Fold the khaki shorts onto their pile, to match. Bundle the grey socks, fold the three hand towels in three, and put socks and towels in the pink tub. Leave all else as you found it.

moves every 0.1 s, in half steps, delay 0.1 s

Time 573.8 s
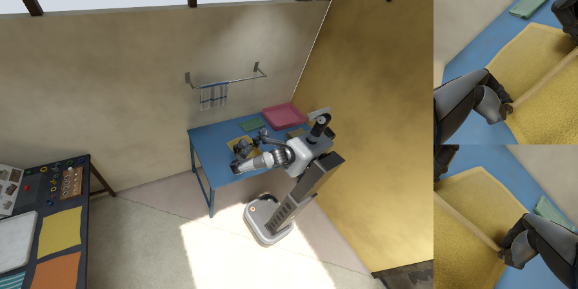C549 R616859562512598482444522580000t517531622i523544622m506543621r487549621e707801516 L571859537509598480538478410000t516468622i523456622m506456622r487452621e552778442

R498500504508500505500t500487502i502527503m500527504r498525500e511498502 L498498504508500505500t501515502i503468503m500472502r497472501
R499502506508500505500t500482502i502524500m500519501 L498500504509500503500t500519502i503473500r498481499
R499500506508500505500t500490501i501514499m500512500 L499500506509500503500t500511501i501488499m500489500r499494498
R498500504506500506500i501506499 L496500505509500503500t500503500i500498499
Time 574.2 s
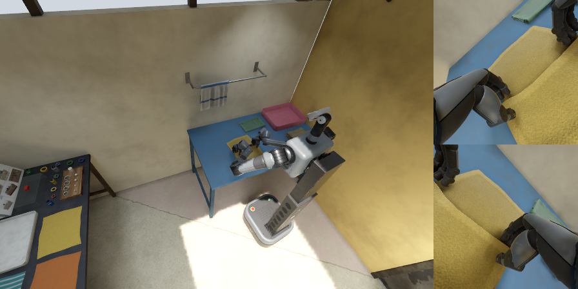C549 R615859564509599488444515581035t517519623i526572625m506570624r485574621e708801516 L570859539506599486539485409038t517481623i526425625m506428624r485425621e552779440

R498500504507500507500i500501500 L498500504509500503500
R498500504508500505500 L498500504508500505500i500501500
R498500504508500505500 L499500506507500503500
R498502504508500505500 L496500505508500502500
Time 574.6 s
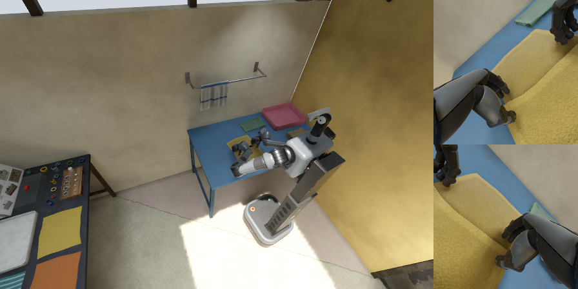C549 R614859565505600493443508582041t517518623i526575625m506575625r485575621e710802515 L570859540503600492539492408040t517482623i526425624m506425625r485425621e553780439

R498500504508500505500 L496500505509500503500e500502493
R498500504508500505500 L498500504509500503500
R498500504507500507500 L498500504508500505500
R499500506507500507500 L498500504508500505500
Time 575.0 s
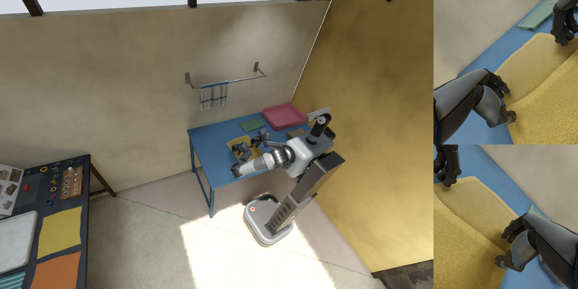C549 R614859566501600499443501582040t517518623i526575625m506575625r485575621e711802513 L569859541500600499539499408040t517482623i526425624m506425625r485425621e553781437

R499500506508500505500 L499500506509500503500
R499502506508500505500 L498500504509500503500
R498502504508500505500 L498502504507500503500
L499500503506500501500
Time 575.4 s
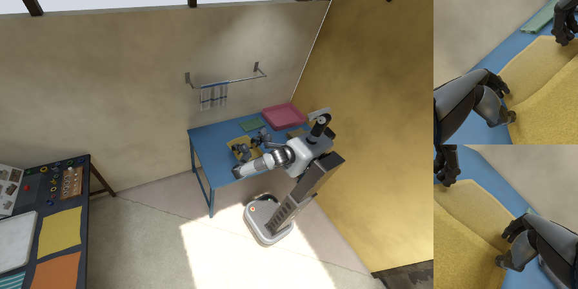C549 R613859567497600505443494582040t517518623i526575625m506575625r485575621e712803512 L568859542497600505539506408040t517482623i526425624m506425625r485425621e555783435

hold
hold
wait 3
R498478494t500501500r500496500 L498480494t500496500i500504500m500504500r500504500
R497458485t500510499i500495500m500497500 L500460486t501491499m500503499
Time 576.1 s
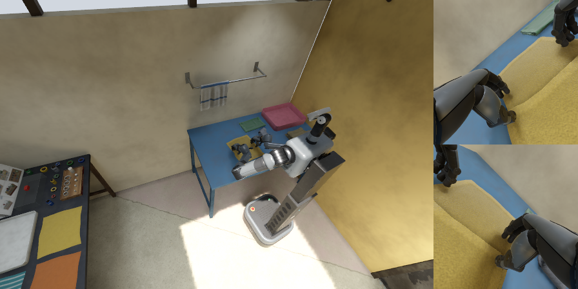C549 R613859567496600506443493582040t517518623i526575625m506575625r485575621e712803512 L568859543497600507539508408040t517482623i526425624m506425625r485425621e555784435

R505450471t500502500i500498500m500498500r500498500 L508450471t500499500i500501500m500502500r500501500
R515450454t500507499i500496499m500497499r500499500 L518448455t500495500i500503500m500502500r500501500
R530458435t501517496i499490498m500494498 L532456436t501484497i499510498m500506499e483472452
R541468423t500503500i500498500m500499500 L542468425t500498500i500501500m500501500
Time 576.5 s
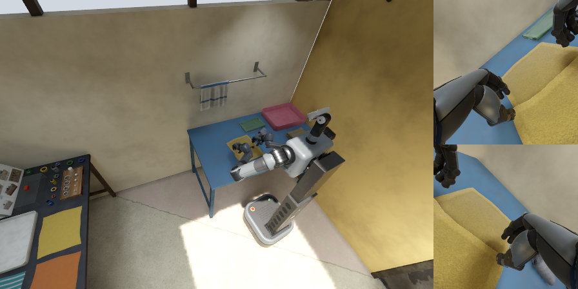C549 R614849561496600506443493582033t517523623i526571624m506573624r485572621e716804509 L570849537497600507539508408032t517477623i526428624m506428624r485428621e552779428

R544478421t501508499i500495500m500497500e554500458 L544478421t499505501
R541484423500498500500t499489502i500505501m500502501 L542484425t499510502
R533492438 L534492439
R524498456 L525498458
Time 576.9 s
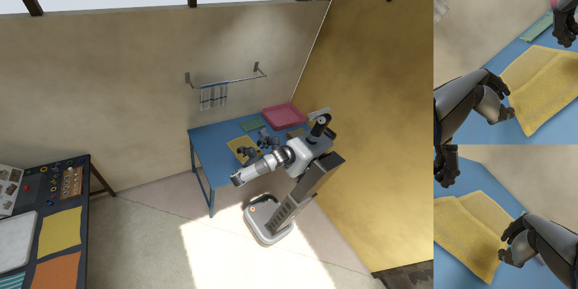C549 R623843545495600506443492582020t517531622i525566624m506569624r485571621e727804500 L579843520497600507539508408029t517476623i526430624m506429624r485429621e551775415

R512500478 L512500478
hold
hold
hold
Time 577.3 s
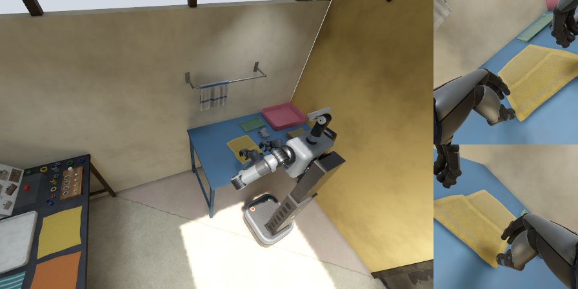C549 R627843539495600506443492582032t516522623i526570624m506571624r485571621e731803495 L582843514497600507539508408031t517477624i526429624m506429624r485429621e552774411

L500502500
R500510500e499510503 L500510500e496508505
R500526500e499526503 L500526500e496524505
R500540500e501538502 L500540500e498538501
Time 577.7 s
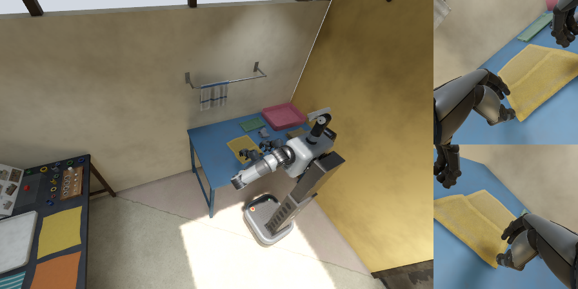C549 R627844539496600506443492582032t516522623i526570624m506571624r485571621e731804496 L582844514497600507539508408031t517477624i526429624m506429624r485429621e552774411

R501546502e500542500 L500546500e503544501
R501544502e500542500 L500544500e500544500
R500532500e498540501 L500532500e498536501
R500516500e498522501 L500514500e498520501
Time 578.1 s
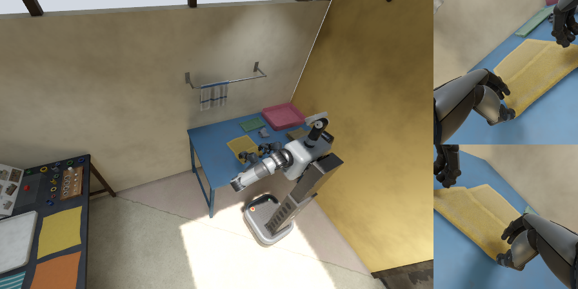C549 R627854539496600506443493582032t516522623i526570624m506571624r485571621e731813496 L582854514497600507539508408031t517477624i526429624m506429624r485429621e552784412

L500502500
hold
hold
hold
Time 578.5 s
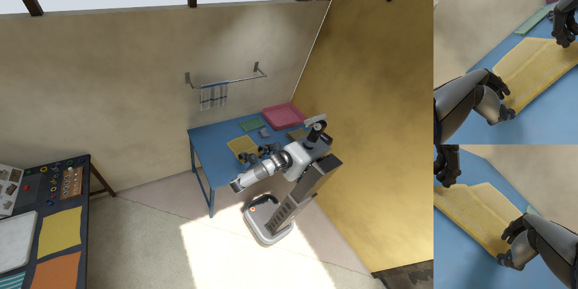C549 R627855539496600506443493582032t516522623i526570624m506571624r485571621e731816496 L582855514497600507539508408031t517477624i526429624m506429624r485429621e551786411

R500516500 L500518500
R500534500 L500534500
R500540500 L500540500
R500536500499500498500 L501538502497500499500
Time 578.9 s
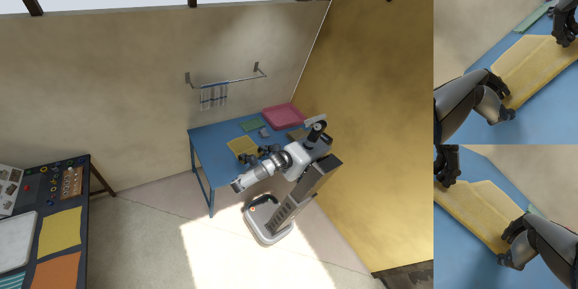C549 R627860539496600506443493582032t516522623i526570624m506571624r485571621e731816495 L582860514497600507539507408031t517477624i526429624m506429624r485429621e552788412

R502522499 L500522500
hold
R502508499 L500504500
Ri500501501m500500501 L500504500500500500500
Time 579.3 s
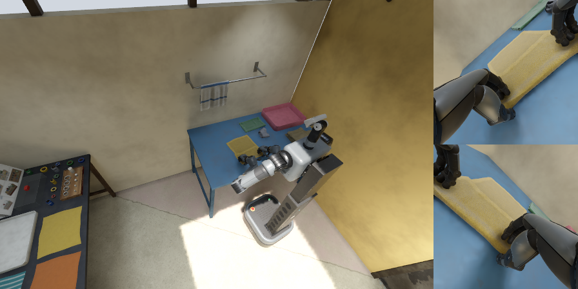C549 R627863539496600506443493582032t516522623i526570624m506571624r485571621e731816495 L582864514497600506539507408031t517477624i526429624m506429624r485429621e554790412

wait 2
L498504501m500500501
Ri500502500 L498506501i500499501
L500506500m500499501
hold
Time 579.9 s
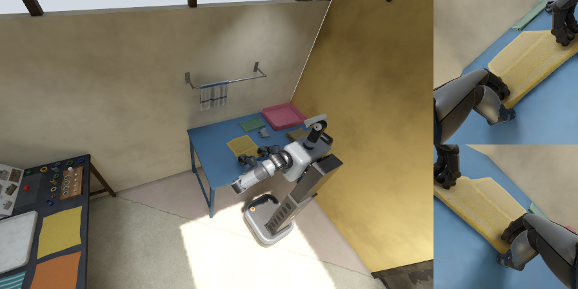C549 R627863539496600506443492582032t516522623i526570625m506571624r485571621e731816495 L582864514497600507539507408031t517477624i526430625m506430624r485429621e554790412

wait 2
Rt500504500i500496500m500495500r500495500 Lt500494500i499506500m500505500r500505500
hold
Rt500504500i500495500r500495500 Li499507500m500505500
Rt500503500i500495500m500495500r500495500 Lt500495500i499508499m500505500r500505500
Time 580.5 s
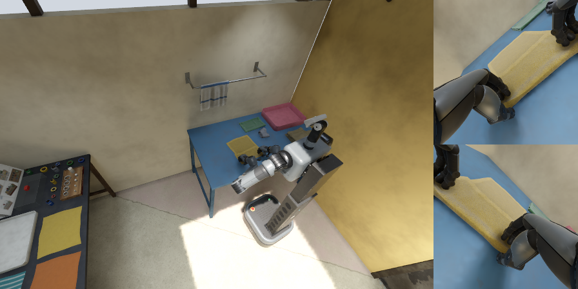C549 R626863539496600507443492582028t516525623i526569625m506569624r486568621e731816495 L582864515497600507539508408025t517474624i525432625m506432624r486432621e554790412

Rt500503500i500495500m500495500r500495500 Lt500496500i499508499m500505500
Rt500503500i499495500m500495500r500495500 Lt500495500i499508499m500505500r500505500
Rt500503500i499494500m500495500r500494500 Lt500495500i499507500m500505500r500505500
Rt500504500i499494499m500495500r500494500 Lt500495500i500502499m500505500r500505500
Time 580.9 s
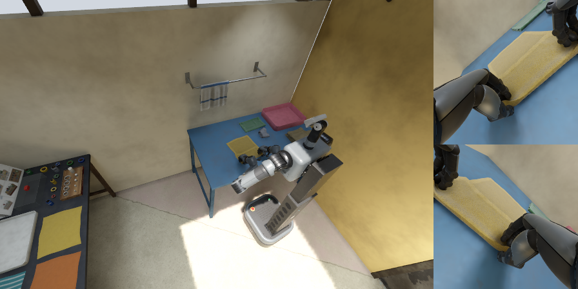C549 R626863539496600506443492581020t517528623i525565625m506564624r486562621e731816495 L583864515497600507539508408015t517469624i525438625m506437624r486437621e554790412

Ri499493499m500495500r501494500 Lt500494500m500505500r500505500
Rt500504500i500498499m500495500r501494500 Lt500493499m500505500r500505500
Rt500504500m500495500r501494499 Lt500492499m500501500r500505500
Rt500505500m500495500r501494499 Lt500496499r500502500
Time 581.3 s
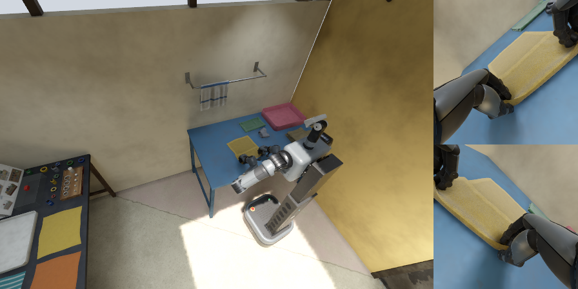C549 R626863539496600506443492581014t517531624i525562625m506560625r487556622e731816495 L583864515497600507539507408010t517466625i525439625m506440625r487444621e554790412

Rt500505500m500499500r501494500 Lt502483494i499509497m500505498r500501500
Rt500505500 Lt504470486i499518494m500510496
Rt500506500i500501501r500497500 Lt506461478i498523490m500513494
Rt500506500i500501500
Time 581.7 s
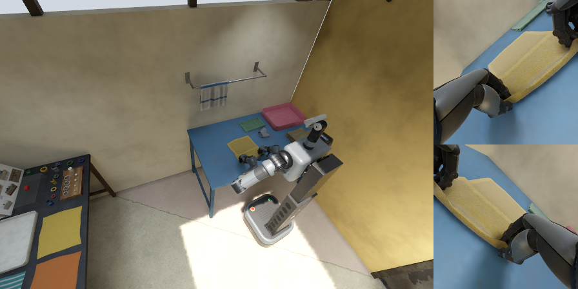C549 R626863539496600506442492581009t517535624i525562624m506558625r487549622e731816495 L583864515497600507539507408003t517460623i525441624m506440625r487446621e554790412

Rt500507499
Rt500508499 Lm500514494r500501500
Rt500510497i500495499m500497499r499506499
Rt502525490i499487496m500493497
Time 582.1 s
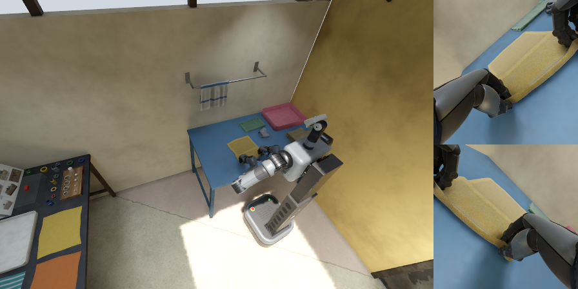C549 R626863539496600506443492581007t517538625i525563624m506559625r487548621e731816495 L583864515497600507539507408001t518459623i525442624m506440625r487446621e554790412

Rt505538480i498479492m500488495
Rt506539477i498478491m500487494
hold
Rm500487494
hold
Ri498479491r500500501
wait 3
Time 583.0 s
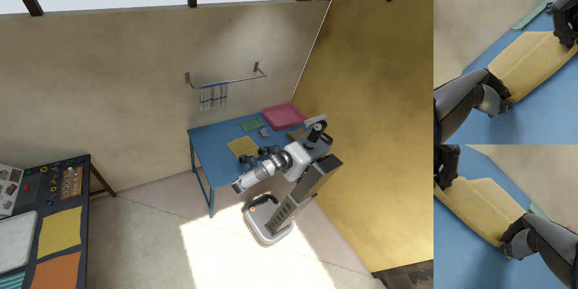C549 R626863539496600506443492582000t517542623i525560624m506559624r487554621e731816495 L583864515497600507539507408001t518459623i525442624m506440625r487447621e554790412

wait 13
R503500501 L496498498
R501490502 L497486499
R499476503 L497472502
R497462507 L496460505e483478504
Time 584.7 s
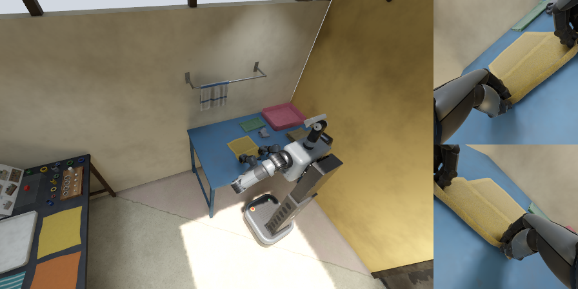C549 R627861539496600505443493582000t517542623i525559624m506558624r487554621e731816495 L582862515497600506539507408001t517459623i525442624m506441625r487447621e554790412

R495456508 L495456508i498521490
R495458510 L495458510
R493466512e492500517 L493464512
R494476509e494500516 L494476509
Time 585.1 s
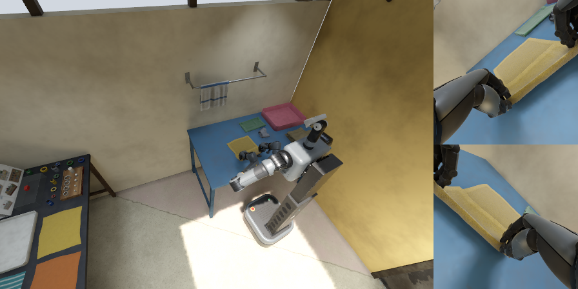C549 R626852541496600505443493582000t517543623i525559624m506558624r487554621e729816497 L581852516497600506539507408001t517459623i525442624m506441625r487447621e551786413

R497486507 L496486505
hold
hold
hold
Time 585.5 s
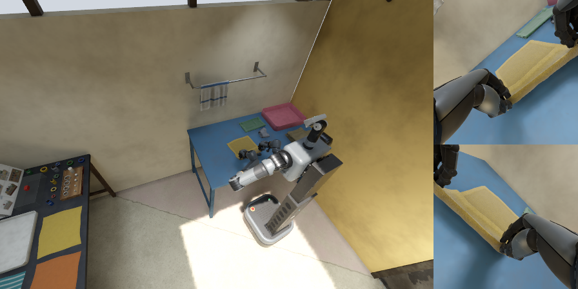C549 R625850542496600505443493582000t517543623i525559624m506558624r487554621e728816499 L581850517497600506539507408001t517459623i525442624m506441625r487447621e549784414

hold
L500502500
R500502500 L500502500
L500502500
hold
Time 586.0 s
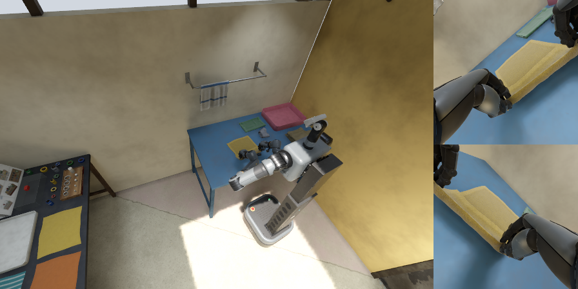C549 R625850542496600505443493582000t517543623i525559624m506558624r487554621e728816499 L581850517497600506539507408001t517459623i525442624m506441625r487447621e549784414

hold
R497492509 L495492508
R492484517 L492484517
R486474526 L487474528
R481466534 L481466534
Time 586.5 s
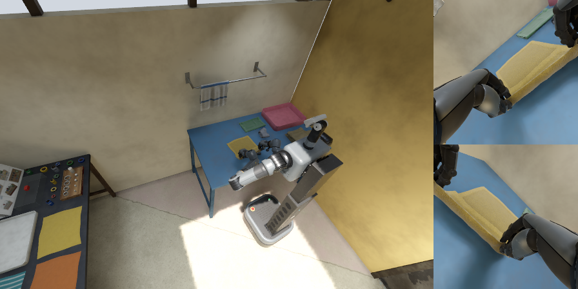C549 R624848544496600506443493582000t517543623i525559624m506558624r487554621e727816500 L580848519497600506539507408001t517459623i525442624m506441625r487447621e549784415

R481464536 L480464535
R481462534 L481462534
R481462534 L481460534e487482528
R481462534 L481460534e485480529
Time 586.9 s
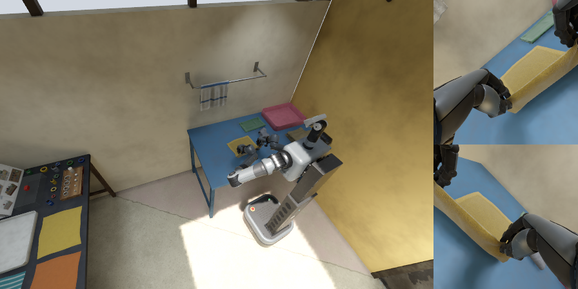C549 R620841551497600505443494582000t517543623i525559624m506558624r487554621e721816506 L576841527497600506539506408001t517459623i525442624m506441625r487447621e547782420

R481462536 L481464536
R479462537 L479464537
R478462540 L478464540
R478468540497500499500 L478468540499500498500
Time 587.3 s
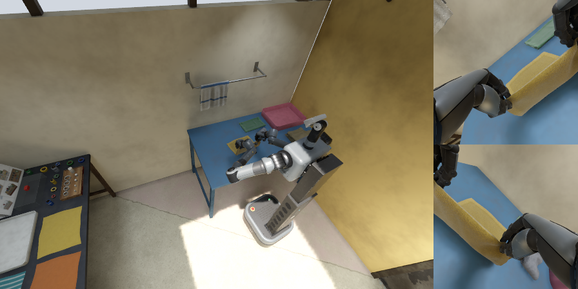C549 R616832559497600505443494582000t517543623i525559624m506558624r487554621e714815513 L571833535497600506539506408001t517459623i525442624m506441625r487447621e544778427

R480476542 L478476540497500499500
R478488543497500499500 L478486543497500499500
R475502545496502498500 L476502544496500498500
R476512547496502498500 L475514545493500497500
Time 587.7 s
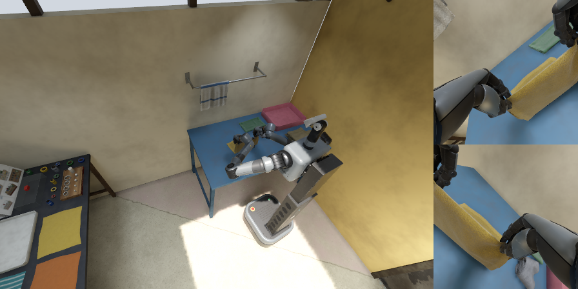C549 R611827568498600503443496582000t517542623i525559624m506558624r487554621e706812519 L566827544498600504539504408001t517459623i525442624m506441625r487447621e543777434

R475520545496500498500 L475522545
R478522543 L478522543497500499500
R484518534499500498500e484486520 L483518533
R491514523e491488515 L488514522
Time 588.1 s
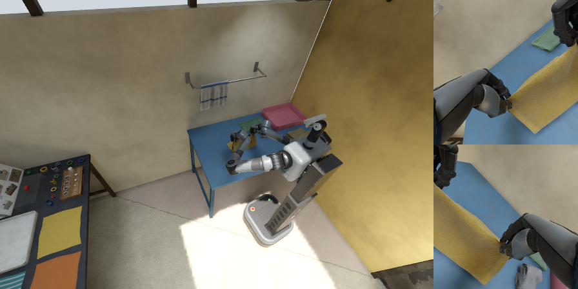C549 R605831578500600500443500582000t517542623i525559624m506558624r487554621e699809524 L561832554500600500539500408001t517459623i525442624m506441625r487447621e545779443

R495508510 L493508512500500500500
hold
hold
hold
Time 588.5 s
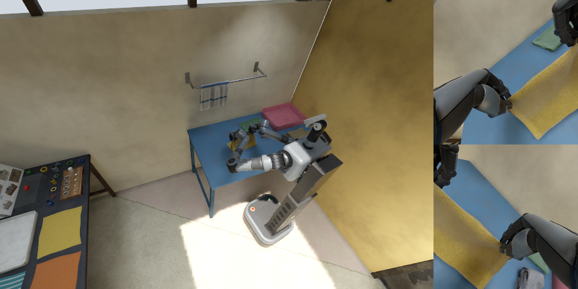C549 R603833581501600500443500582000t517542623i525559624m506558624r487554621e698808526 L559834557500600499539500408001t517459623i525442624m506441625r487447621e546780446

hold
L499498498
hold
hold
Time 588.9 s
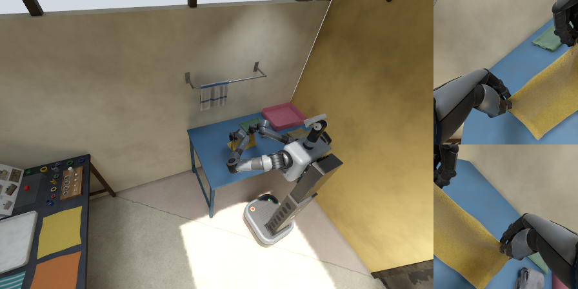C549 R603833581500600500443500582000t517542623i525559624m506558624r487554621e698808526 L559833557500600500539500408001t517459623i525442624m506441625r487447621e545780446

hold
hold
R502492496 L504492495
R505482490 L507482488
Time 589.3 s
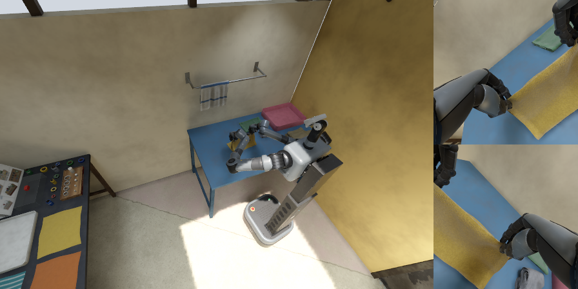C549 R603833581500600500443500582000t517542623i525559624m506558624r487554621e698808526 L559833556500600500539500408001t517459623i525442624m506441625r487447621e545780446

R511478481501500502500 L510480479503500501500e491486482
R515482471502500503500 L516482473504502502500
R518488465 L517486467
R519494464503500501500 L519492464503500501500
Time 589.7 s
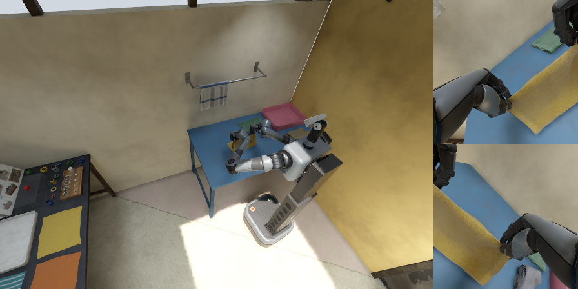C549 R605829577499600501443498582000t517542623i525559624m506558624r487554621e700809525 L561830553499600502539502408001t517459623i525442624m506441625r487447621e544778442

R520500465 L519500464
R519504466 L517504467
R514510474 L515510476
R509514485 L509514485
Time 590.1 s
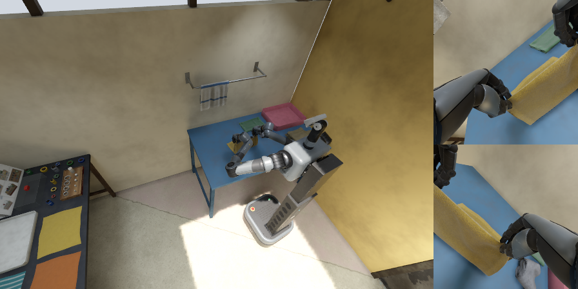C549 R610829570498600503443497582000t517542623i525559624m506558624r487554621e705812520 L565829545499600503539503408001t517459623i525442624m506441625r487447621e543777436

L505510492
R502504499
hold
hold
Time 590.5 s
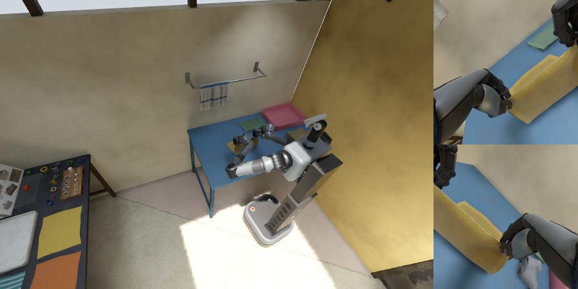C549 R611831568498600503443497582000t517542623i525559624m506558624r487554621e707812518 L567831543499600503539503408001t517459623i525442624m506441625r487447621e544778434

hold
R498508504 L498506504
R495516508 L494516509
R491518515 L491520515
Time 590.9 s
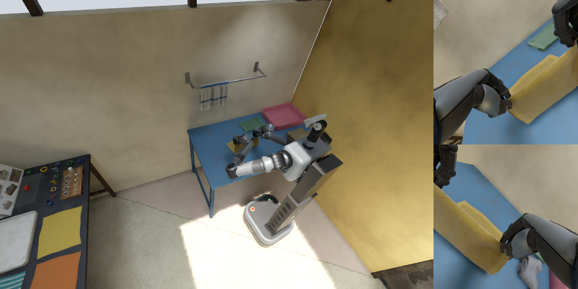C549 R611832568498600502443497582000t517542623i525559624m506558624r487554621e707812518 L566832543499600503539503408001t517459623i525442624m506441625r487447621e544778434

R486518523499500498500 L488520522497500499500
R485518529496500498500 L485518529
R485516531 L483516533496500498500
R485516531497500499500 L482518531496500498500
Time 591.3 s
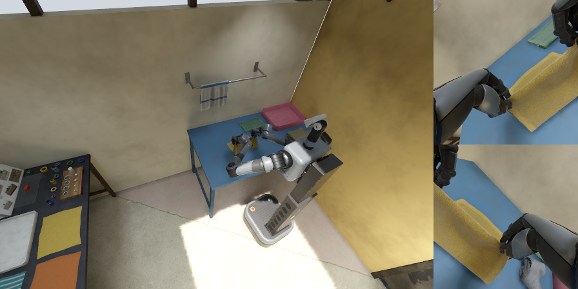C549 R608836572500600501443499582000t517542623i525559624m506558624r487554621e704811520 L564836548499600501539502408001t517459623i525442624m506441625r487447621e545781438

R484518530496500498500 L484518530497500499500
R485520529496500498500 L484518527497500499500
R487520528496500498500 L486520526496500498500
R488516522 L488516522e504498524
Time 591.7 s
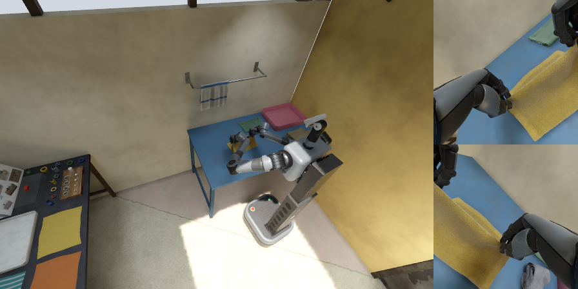C549 R605840579501600498443502582000t517542623i525559624m506558624r487554621e699809524 L560840554501600498539498408001t517459623i525442624m506441625r487447621e546782445

R491510515 L491512515497500499500
R497504507500500500500 L495504508
hold
hold
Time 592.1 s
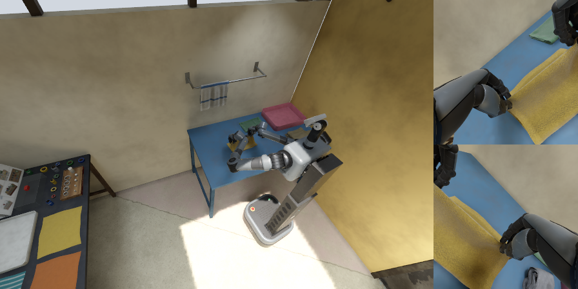C549 R603843583502600497443504582000t517542623i525559624m506558624r487554621e697808525 L558843558502600496539496408001t517459623i525442624m506441625r487447621e547782449

R500500500
hold
L498502501
R497502507 L496504505
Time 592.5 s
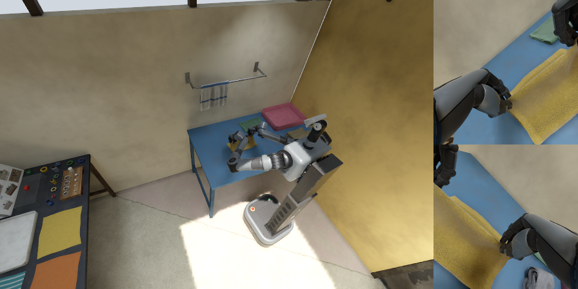C549 R603843583502600497443504582000t517542623i525559624m506558624r487554621e697808525 L558843558501600496539496408001t517459623i525442624m506441625r487447621e547782449

R494508513499500498500 L493508512
R491516520496500498500 L491514520497500499500
R488520525496500498500 L488520525496500498500
R484522527496500498500 L486524526496500498500
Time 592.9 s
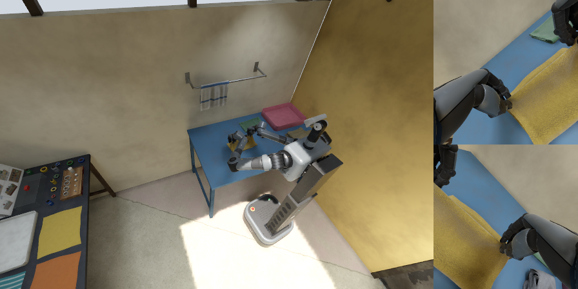C549 R601845585503600496443505582000t517542623i525559624m506558624r487554621e694807527 L557845560502600495539495408001t517459623i525442624m506441625r487447621e548782452

R486522526496500498500 L484522527496500498500
R486522523496500498500e480484518 L486522526496500498500
R488524525e483478525 L486524523496500498500
R489526524496500498500e483474525 L488526522494500499500
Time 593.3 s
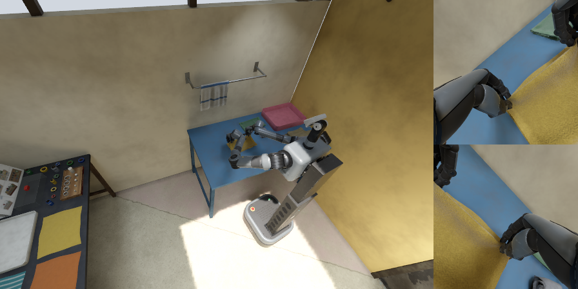C549 R598850590505600493443509582000t517542623i525559624m506558624r487554621e689803530 L554850566504600492539491408001t517459623i524442624m506441625r487447621e551783458

R489526524494500499500e477474520 L489526524494500499500
R490528521495500496500e473474517 L490528521494500499500
R489528517495500496500e473472517 L490528518496500498500
R492522513496500498500e478480510 L492524513496500498500
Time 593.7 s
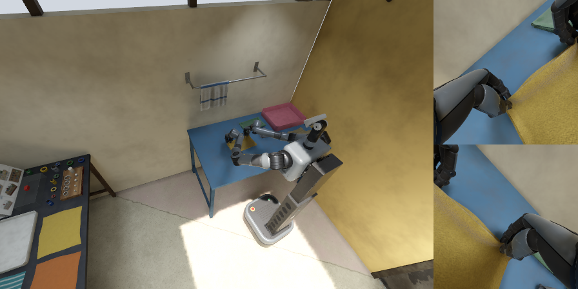C549 R596856596508599489443513581000t517542623i525559624m506558624r487554621e684797535 L551856571505599488539487409001t517459623i524442624m506441625r487447621e555784466

R495516508e483488504 L495518508
R499510503 L498508504498500501500
L500502500
hold
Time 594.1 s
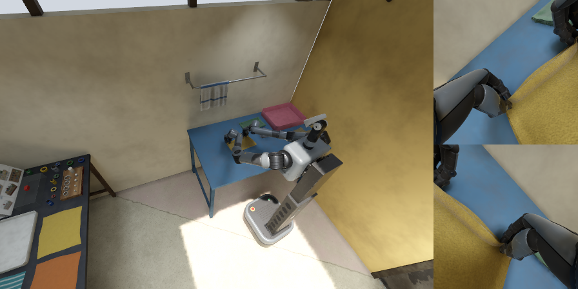C549 R594860597509599488443515581000t517542623i525559624m506558624r487554621e680794536 L550860573506599485538484409001t517459623i524442624m506441625r487447621e558784470

hold
R499500503t506537478m500488495 L498500501503500501500i498520491
R498500504504500502500t504524487i499488495m500495497r500505500 L497500502506500501500t503476488i499512495m500506496r500495501
R498498504505500504500t501498498i500504500m500507500r499515500 L498500504506500501500t500501498i500496500m500493499r499487501
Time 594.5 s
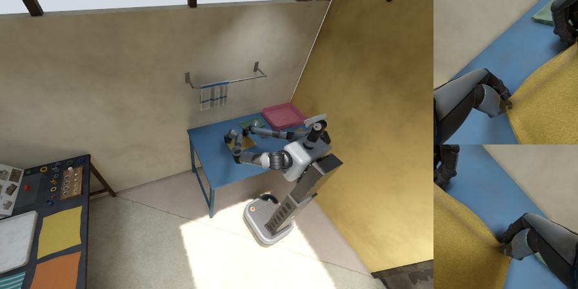C549 R594860598509599488443515581000t517542623i525559624m506558624r487554621e680794536 L550860573506599486539485409001t517459623i524442624m506441625r487447621e558784470

R499498503504500502500t500479500i501514500m500515500r498518500 L499500503504500502500t499520501i501484501m500485500r498483500
R499500503504500502500t500475501i502517501m500517501r499512500 L499498503504500502500t499524501i502483501m500484500r499488499
R498500504505500504500t500477501r499509500 L498498504506500501500t500522501i501486500r499490499
R498500504505500504500t500490500i500505500m500505500 L498498504507500503500t500509500i500495500m500496500r499493500
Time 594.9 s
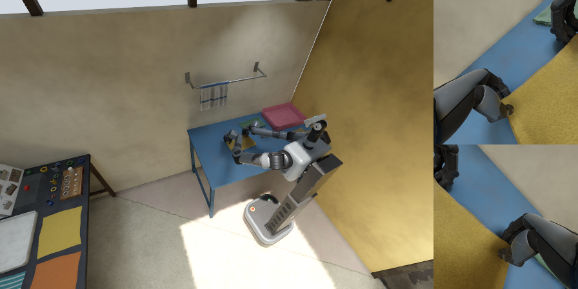C549 R594860599507599491443511581027t517527623i526571624m506571624r485570621e681795536 L549860574504599489539489409028t517474623i526429625m506429624r485431621e558785469

R498500504505500504500t500498500 L499500503505500504500t500502500
R499500503504500502500i500499500m500499500 L499500503506500501500t500499500i500501500r500498500
R499498506504500502500 L498500504506500501500
R499498506505500504500 L498500504504500502500
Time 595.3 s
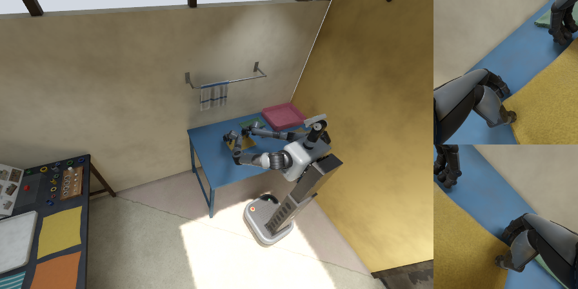C549 R593860599504600494443507582042t517518624i526575624m506576624r485575621e682795536 L549860575503600494539493408041t517482623i526424625m506424624r485425621e558786468

R498500504505500504500 L498500504504500502500
R498500504505500504500 L498500504507500503500
R499500503505500504500 L498500504507500503500
R499500503504500502500 L498500504506500501500
